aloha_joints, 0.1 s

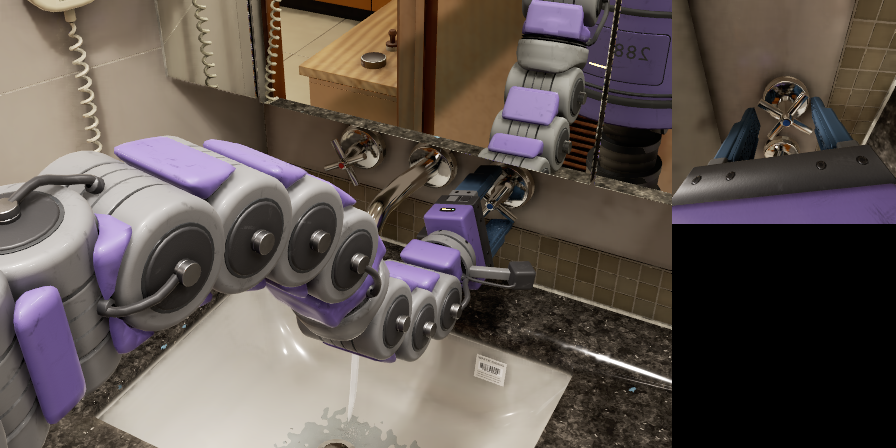R joints -13 29 11 16 -9 -21 -101, 884 -2 148, 100 0 0, 0 -25 -97, 64. Torso joints 183. Camera 2 -328 753, 70 44 -56, 51 -86 -3
[-0.234, 0.513, 0.186, 0.277, -0.156, -0.364, -1.763, 0.68, 0.183]

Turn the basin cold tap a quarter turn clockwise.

[-0.237, 0.515, 0.186, 0.274, -0.150, -0.361, -1.761, 0.68, 0.183]
